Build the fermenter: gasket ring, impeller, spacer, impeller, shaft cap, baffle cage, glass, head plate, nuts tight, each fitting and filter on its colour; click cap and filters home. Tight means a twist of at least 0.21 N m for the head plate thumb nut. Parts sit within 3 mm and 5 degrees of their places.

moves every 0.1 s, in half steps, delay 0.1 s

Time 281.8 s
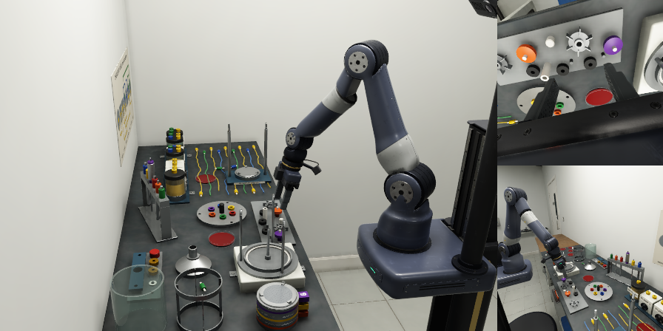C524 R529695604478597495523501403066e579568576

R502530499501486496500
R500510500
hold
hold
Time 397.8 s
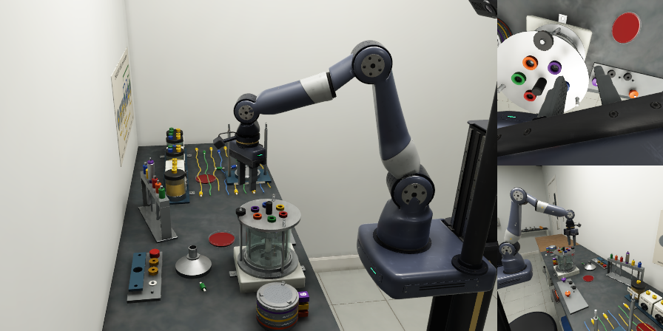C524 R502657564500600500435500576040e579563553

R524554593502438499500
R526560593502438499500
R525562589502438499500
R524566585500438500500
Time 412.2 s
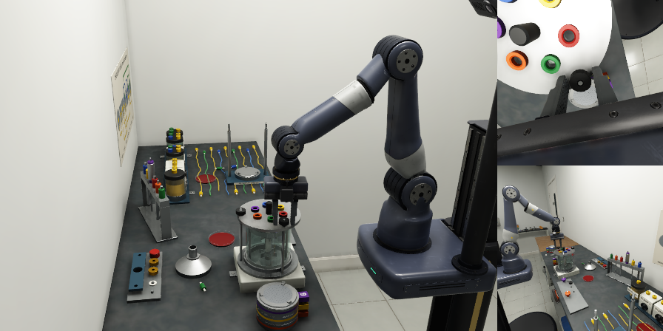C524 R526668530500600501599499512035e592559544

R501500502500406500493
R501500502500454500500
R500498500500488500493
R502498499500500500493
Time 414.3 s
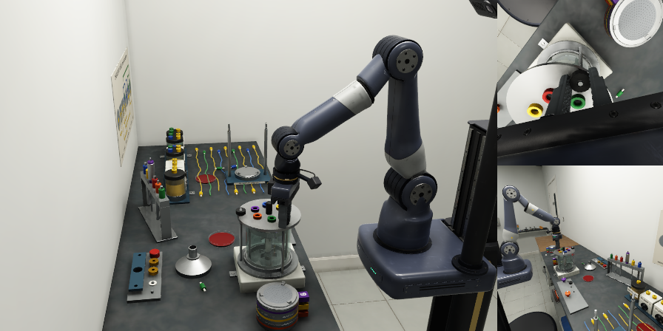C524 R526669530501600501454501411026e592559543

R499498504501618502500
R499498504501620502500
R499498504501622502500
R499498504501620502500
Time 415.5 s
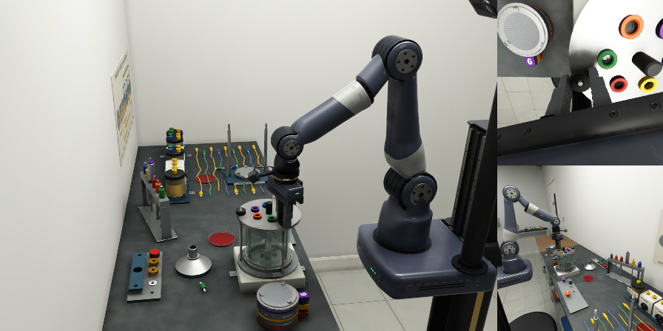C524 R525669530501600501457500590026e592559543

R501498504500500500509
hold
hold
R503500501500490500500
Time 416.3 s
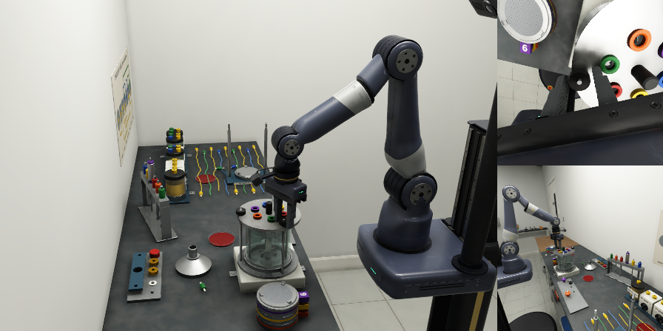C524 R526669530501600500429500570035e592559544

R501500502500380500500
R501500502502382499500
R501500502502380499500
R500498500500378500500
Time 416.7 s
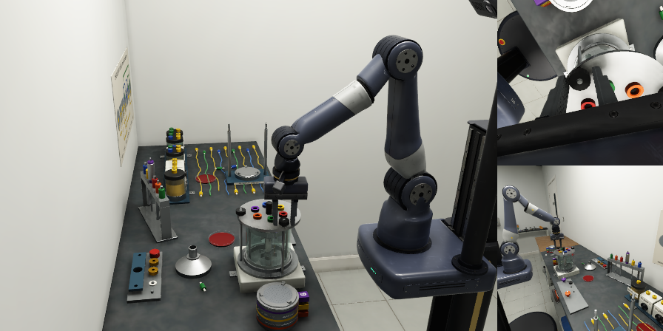C524 R526669530500600501401500488035e592559544

R501500502499380498500
R501500502499378498500
R501500502500378500500
R503498501500380500500
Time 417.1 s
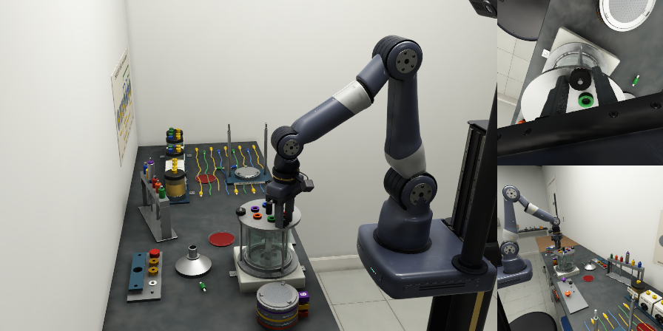C524 R525669530501600500448501415035e592559544

R503498501502380499500
R500500500502380499500
R500500500500382500500
R501500502500380500500
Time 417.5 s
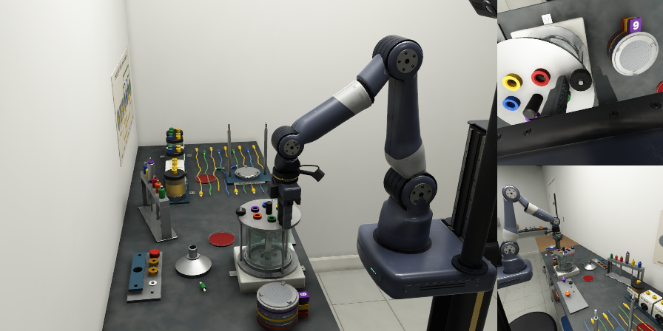C524 R526669530501600501534501406035e592559543

R501498502500378500500
R501498502502380499500
R501500502502382499500
R500500500500380500500
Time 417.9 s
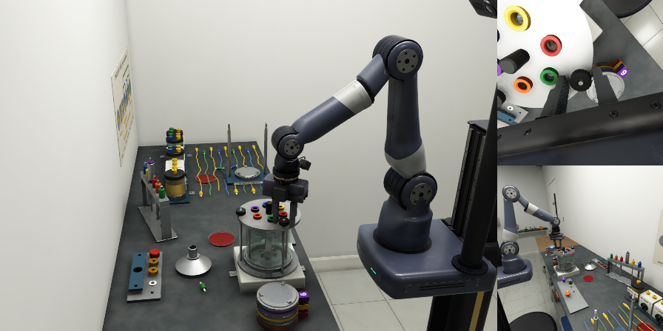C524 R526668530500600501595500468035e592559544

R500500500499378498500
R501498502500388500493
R501500502500430500500
R503500501500474500500
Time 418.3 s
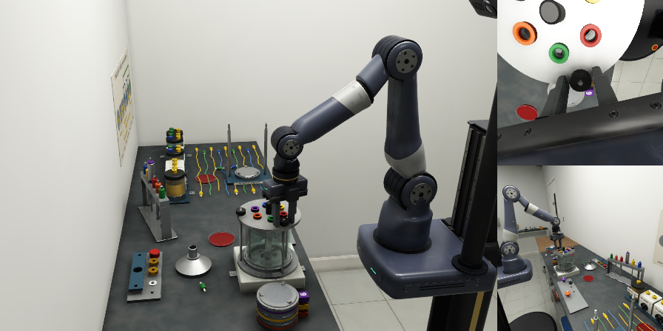C524 R525669530501600500585499552033e592559544

R503500501500496500493
hold
hold
R503498501500508500500
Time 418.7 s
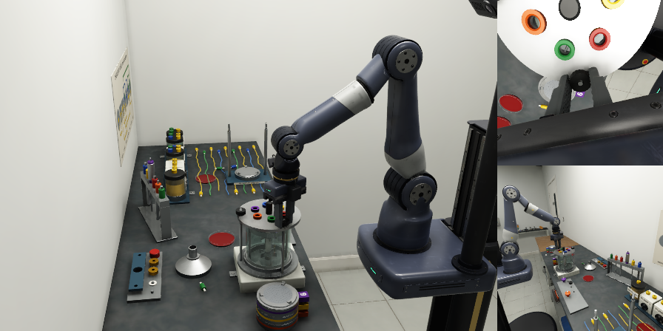C524 R525669530500600500579499562027e592559544

R503498501500550500493
R503498501500596500504
R503498501500616500500
R501498502500620500500
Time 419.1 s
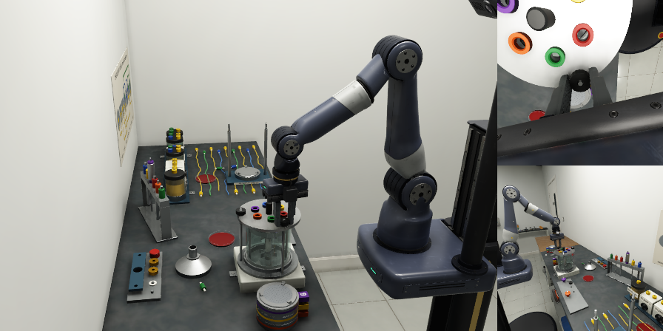C524 R526669530501600501598499519027e592559544

R500498500500620500500
R500498500501620502500
R500498500499620503500
R500498500499620503500
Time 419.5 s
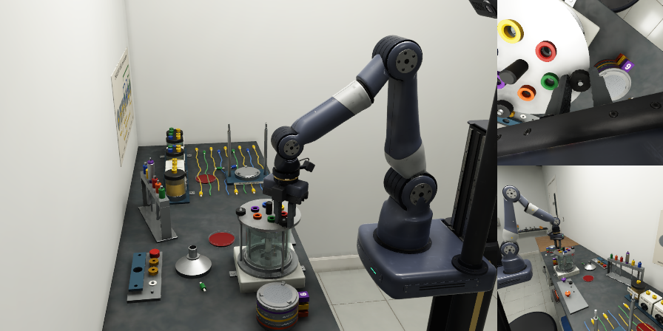C524 R526669530501600501577500436027e592559543

R498498501501622502500
R499498503501620502500
R499498503501620502500
R499498503501622502500
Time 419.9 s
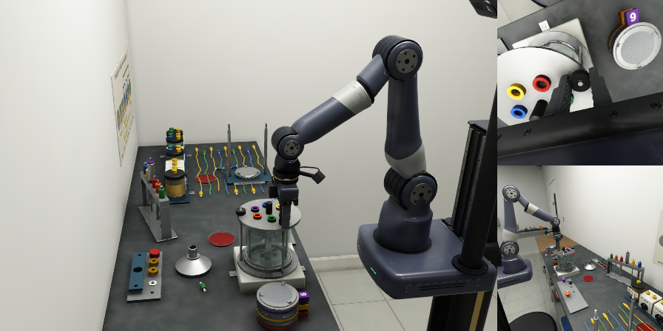C524 R526669530501600501498501400027e592559543

R499498503501622502500
R499498503501620502500
R499498504501620502500
R499498504501620502500
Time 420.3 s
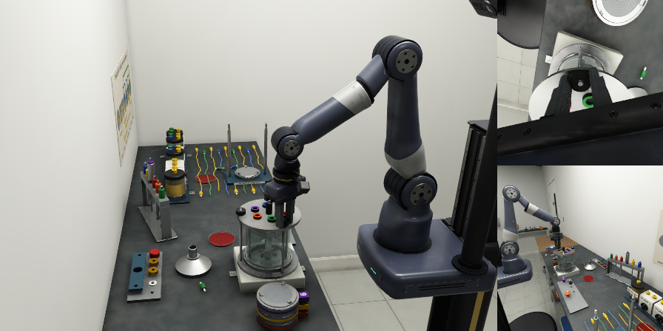C524 R526669530501600501420501440027e592559543

R499498504501622502500
R499498504501618502500
R499498504501620502500
R501498504501620502500
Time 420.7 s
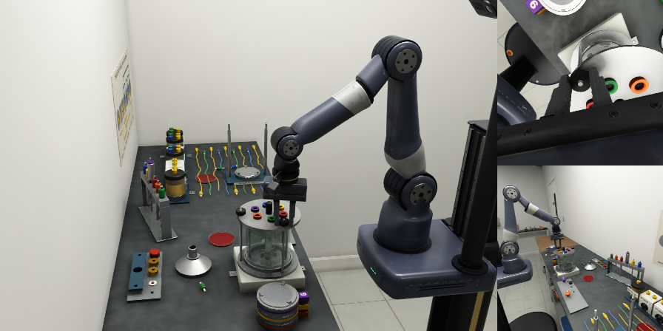C524 R526669530501600500403501525027e592559543

R501498504501620502500
R501498504501614502500
R501498504501572502500
hold
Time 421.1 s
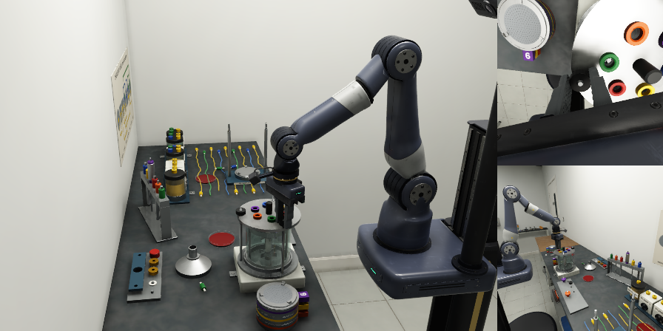C524 R525669530501600500453500588027e592559543

hold
hold
R501498504500500500510
R501498504500500500508
hold
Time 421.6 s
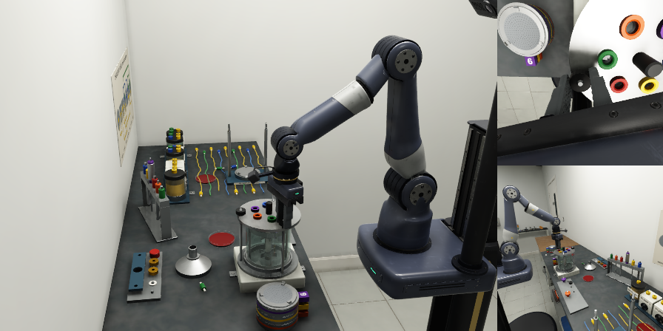C524 R525669530501600500457500590032e592559544

hold
R503500501502472499500
R503500501502426499500
R501500502500392500500
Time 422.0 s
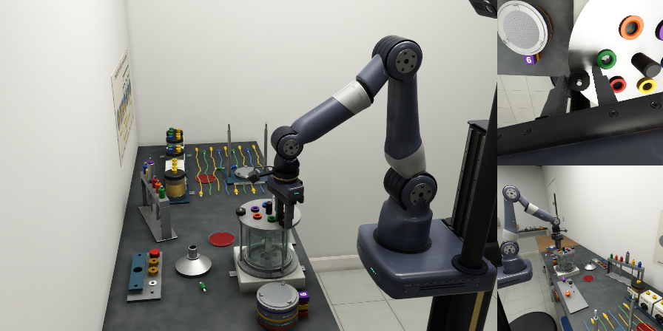C524 R526669530501600501450500587035e592559543

R501500502500384500500
R501498502500380500500
R500498500500380500500
R500500500500380500500
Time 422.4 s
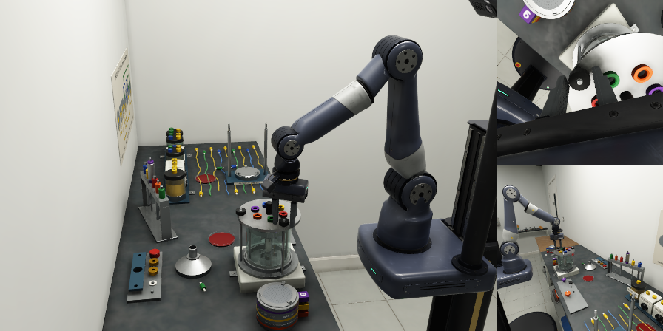C524 R526669530500600501400500510035e592559544

R501500502500382500500
R503500501499382498500
R501498502501382497500
R500498500502380499500
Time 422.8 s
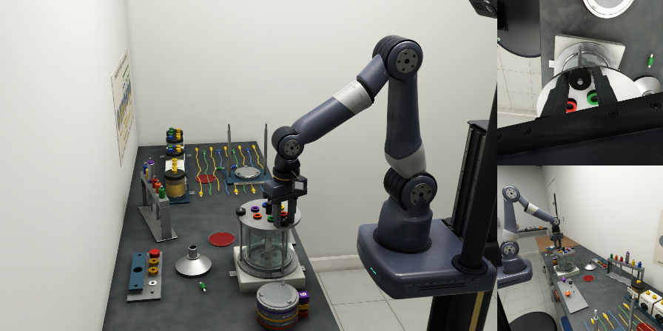C524 R526669530501600500422501437035e592559544

R500500500500380500500
R501500502500380500500
R501500502500380500500
R503498501500380500500
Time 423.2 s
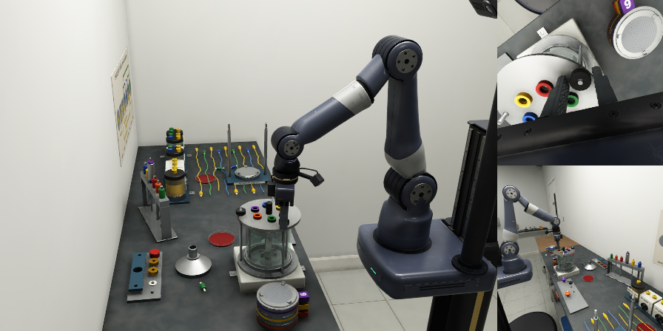C524 R525669530500600501511501401035e592559543

R501498502500382500500
R501500502502382499500
R500500500502380499500
R500500500502380499500
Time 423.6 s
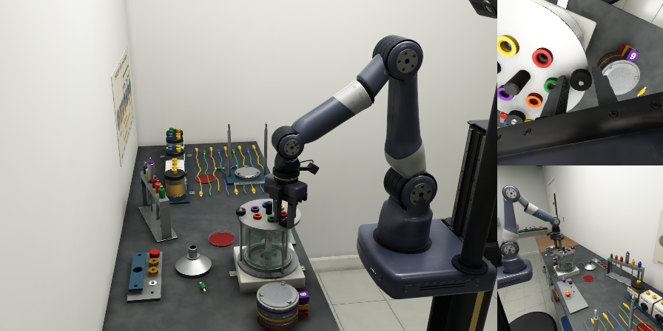C524 R526669530500600501578500437035e592559544

R501498502500380500500
R501498502499380498500
R503500501500380500500
R501500502500380500500
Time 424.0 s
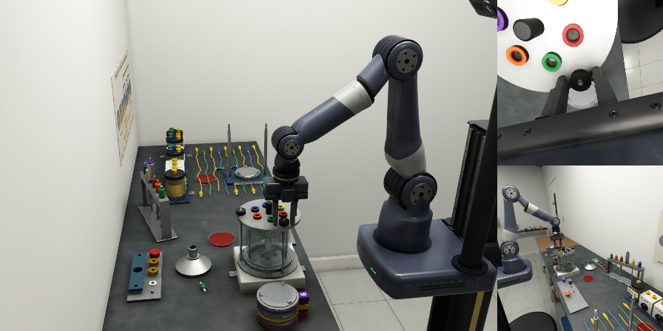C524 R526669530501600500598499521035e592559544

R501498502502382499500
R500500500502408499493
R502500499500454500500
hold
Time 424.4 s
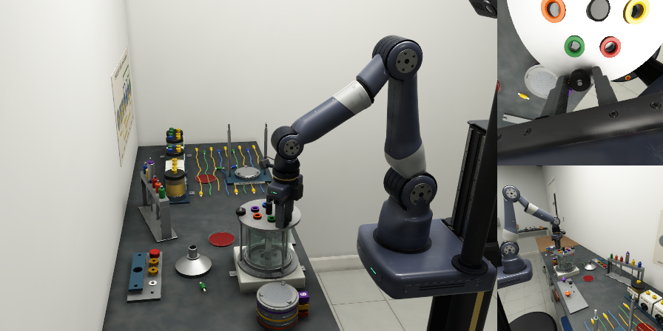C524 R526669530501600501552499586034e592559543

R501498502500498500493
R501500502500500500500
hold
hold
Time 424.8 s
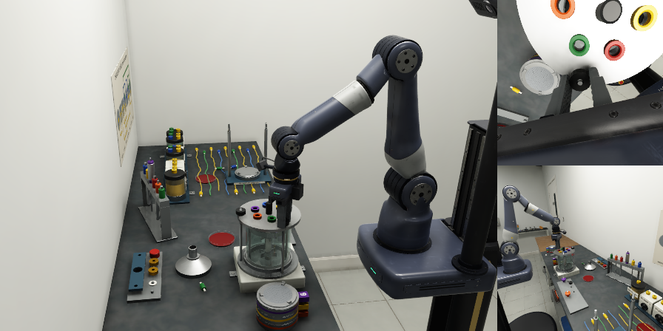C524 R526669530500600501546499589027e592559543

R501500502500500500493
R501500502500500500504
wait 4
R501500502500550500500
R501500502500600500500
R501500502500618500500
R501500502500620500500
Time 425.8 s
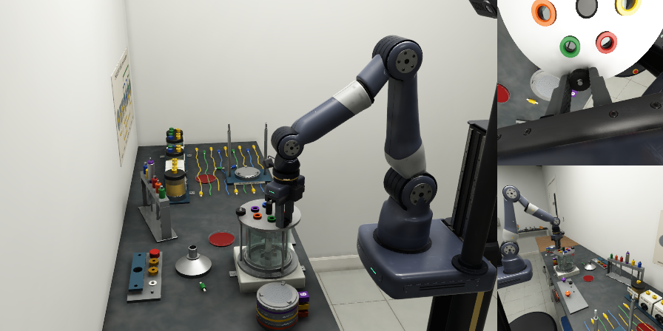C524 R526669530501600501575499567027e592559543

R501500502499620503500
R501500502499620503500
R501500502500620500500
R501498502500620500500
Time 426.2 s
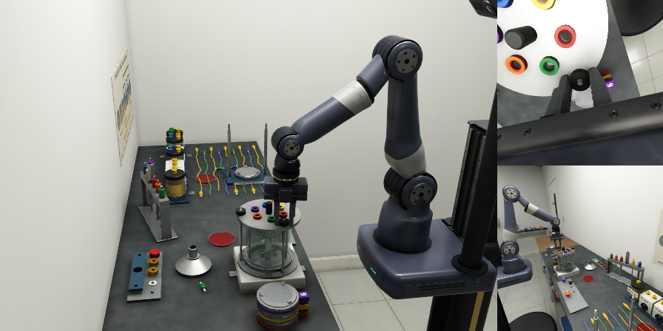C524 R526669530501600501599500484027e592559543

R501498502500620500500
R501498502499618503500
R501498502499620503500
R501498502500620500500
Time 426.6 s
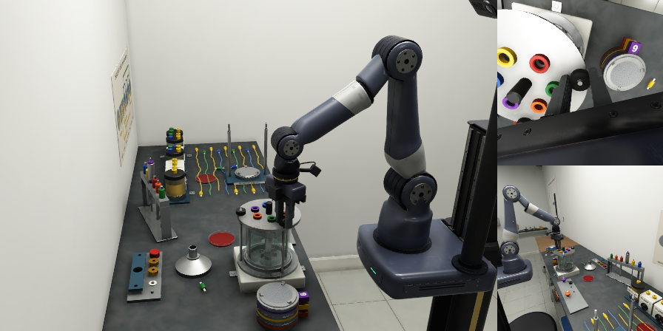C524 R526669530501600500549500413027e592559543

R501498502500620500500
R501498502500620500500
R501498502501620502500
R501498502501620502500
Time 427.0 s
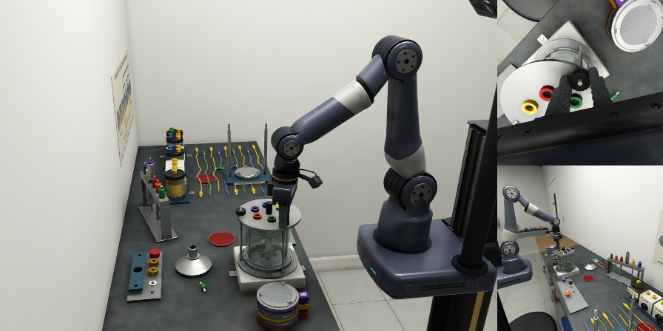C524 R526669530501600501464501407027e592559543

R501498502498620501500
R501498502498620501500
R501498502501620502500
R501498502501620502500
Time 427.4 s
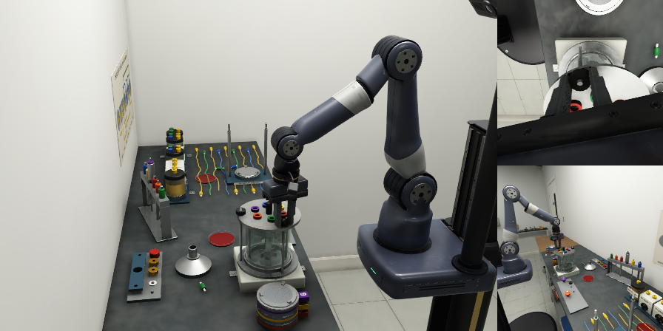C524 R526669530501600500405501470027e592559543

R501498502499618503500
R501498502499620503500
R501498502501620502500
R501498502500612500500
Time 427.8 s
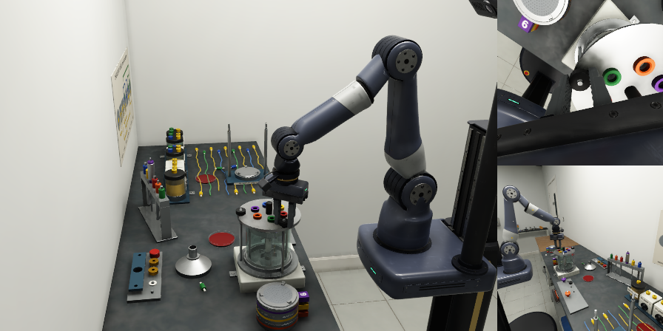C524 R526669530501600500417500555027e592559543

R501498502500570500500
hold
hold
hold
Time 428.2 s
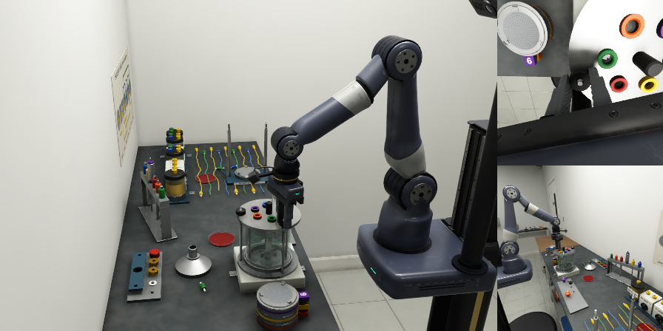C524 R526669530501600501457500590027e592559543

R501498502501500502510
R501498502501500502508
R501498502500500500500
R501500502
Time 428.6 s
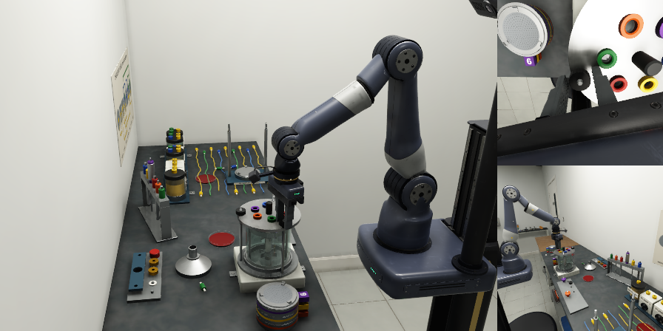C524 R526669530500600501457499590035e592559543

R501500502500474500500
R501500502500426500500
R501500502500394500500
R501500502500384500500
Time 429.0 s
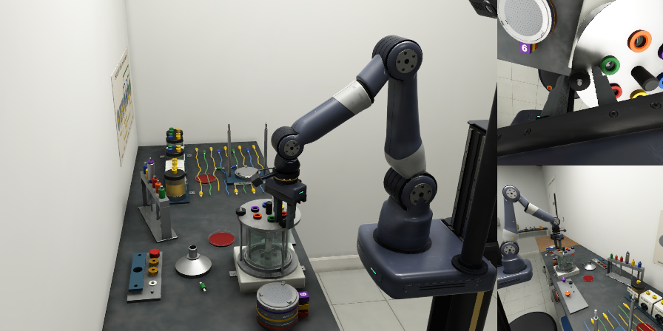C524 R525669530500600501421500561035e592559543

R503498501500382500500
R503498501502382499500
R500500500502380499500
R500500500499382498500
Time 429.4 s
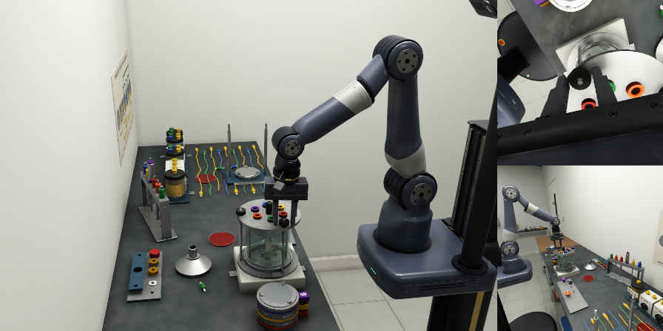C524 R526669530500600501401500489035e592559544

R501498502499382498500
R501498502500380500500
R501500502500380500500
R501500502502382499500
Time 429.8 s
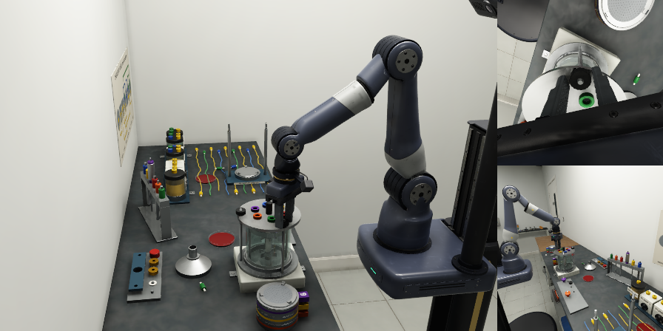C524 R526669530500600500446500416035e592559544

R500500500502382499500
R500500500500382500500
R501500502499382498500
R503498501500382500500
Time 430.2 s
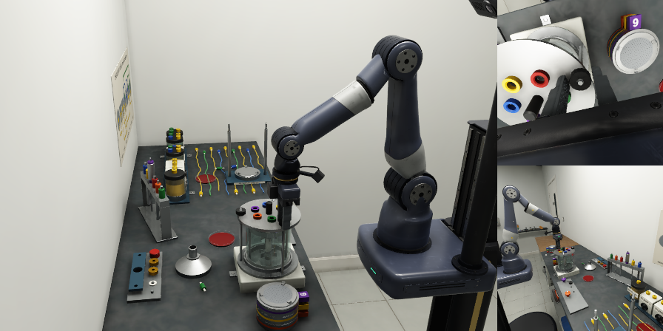C524 R525669530500600500530500405035e592559543

R501498502500380500500
R501500502502382499500
R500500500502382499500
R502500499500382500500
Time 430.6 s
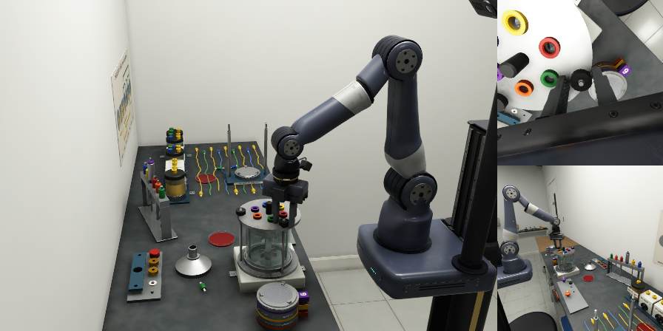C524 R526669530501600501593500463035e592559543

R501498502500380500500
R501498502500382500500
R501498502500382500500
R501500502502382499500
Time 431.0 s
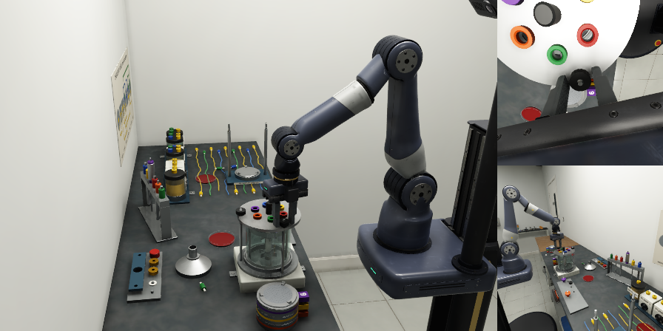C524 R526669530500600500587500548035e592559544

R501500502502382499500
R500500500500382500500
R501500502500408500492
R503500501500454500500
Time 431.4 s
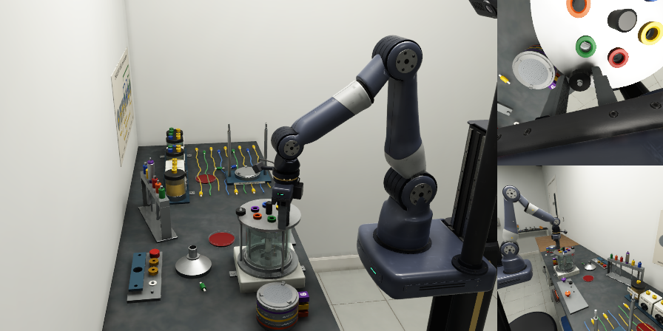C524 R525669530500600501520499598035e592559543

hold
R503498503500500500492
hold
hold
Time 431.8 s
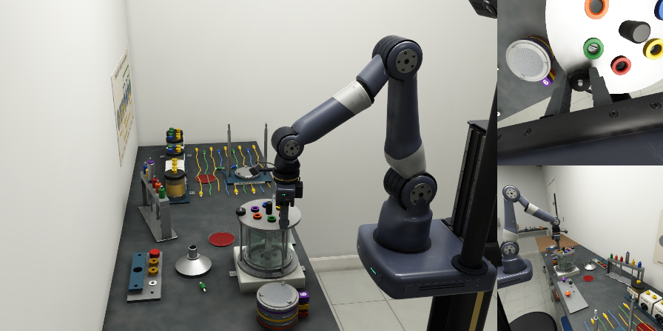C524 R525669530500600501509499600027e592559543

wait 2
R503498503500548500500
R503498503500594500500
R503498501500614500500
R503498501498618501500
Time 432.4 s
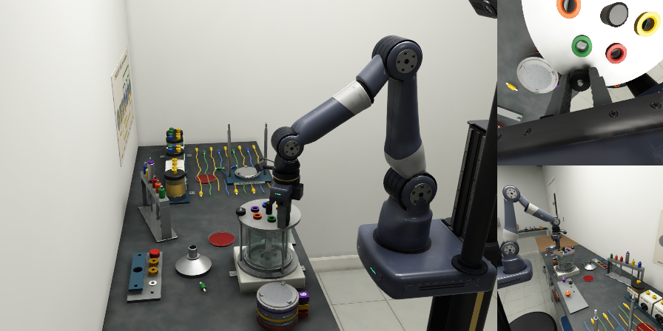C524 R525669530500600501549499587027e592559543

R501498502498618501500
R501498502498614501500
R501498502498612501500
R501498502499614503500
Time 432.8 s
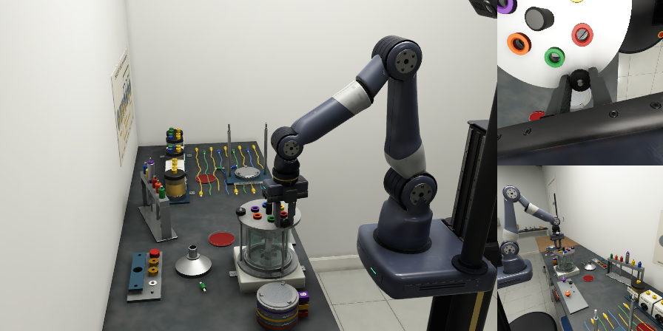C524 R526669530501600501600499509027e592559543

R501498502501616502500
R501498502501614502500
R501498502501614502500
R501498502501614502500
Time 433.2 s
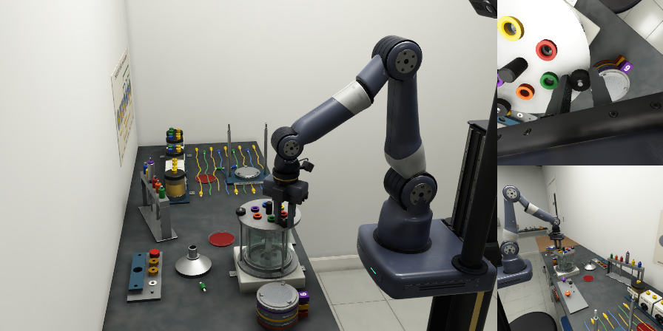C524 R526669530501600501578500438027e592559543

R499498503501612502500
R499498503501612502500
R499498503501616502500
R499498503501614502500
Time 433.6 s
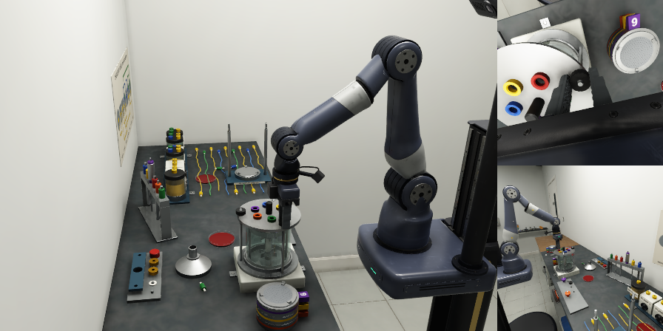C524 R526669530501600500506500400027e592559543

R499498503501614502500
R499498503501614502500
R499498503501616502500
R499498504501614502500
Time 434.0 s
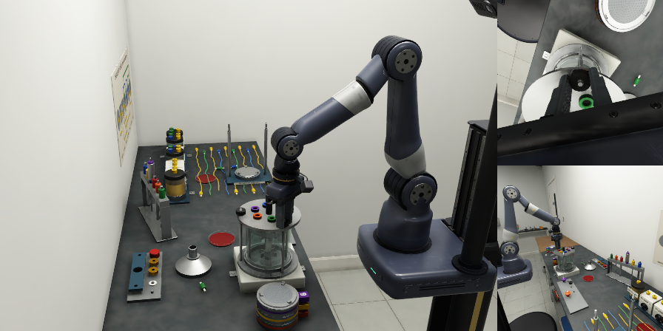C524 R526669530501600500429501430027e592559543

R499498504501614502500
R499498504501616502500
R499498504501616502500
R499498504501608502500
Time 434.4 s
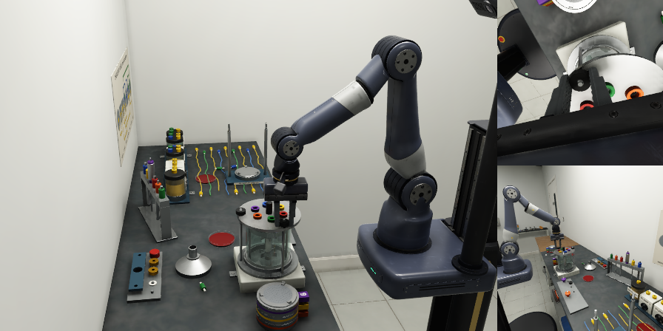C524 R526669530501600500400501507027e592559543

R501498502500568500500
R500498500500526500500
hold
R500498500501500502492
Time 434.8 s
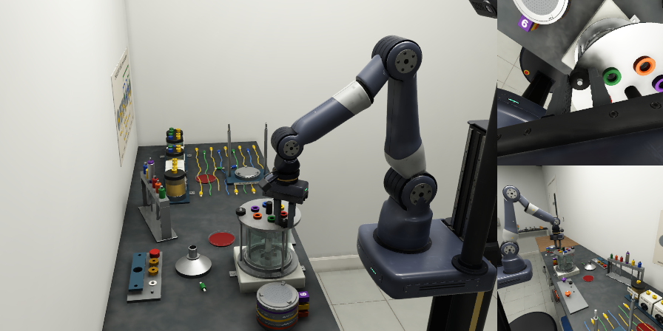C524 R526669530501600501411501546026e592559543

hold
hold
R501498502498528501500
R501498502498552501500
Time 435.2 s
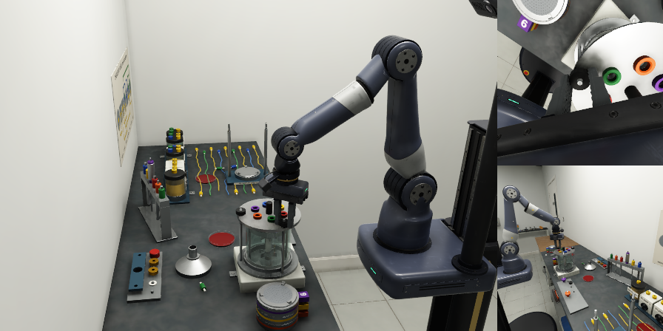C524 R526669530501600501412500548025e592559543

R501498502500540500500
R498498501500518500500
hold
hold
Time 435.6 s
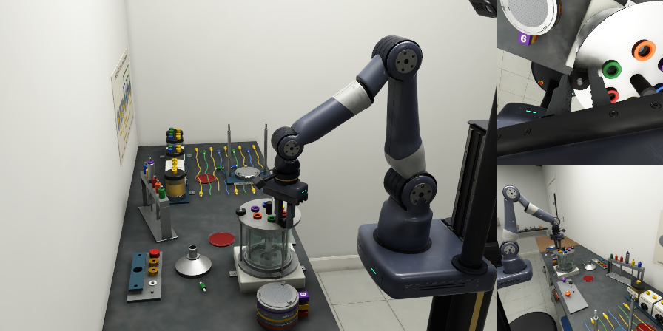C524 R526669530501600500425500566025e592559543

R498498501501502502510
hold
R501500502
hold
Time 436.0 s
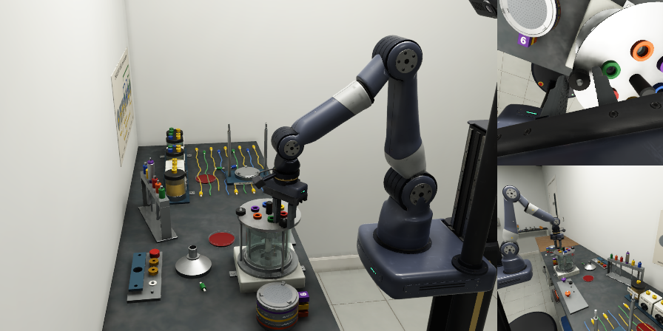C524 R525669530500600501426500567035e592559543

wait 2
R503482501
R501464504500498500505
R500442517500490500500
R497432535500478500500
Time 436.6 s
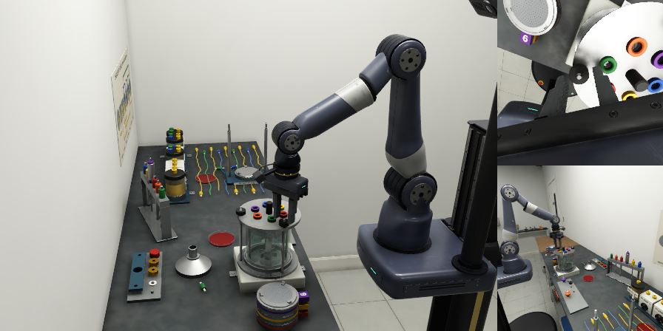C524 R525662532500600501424500565040e596558545

R493452564500466500500
R489480591500458500500
R487502602502456499500
R489514601502454499500
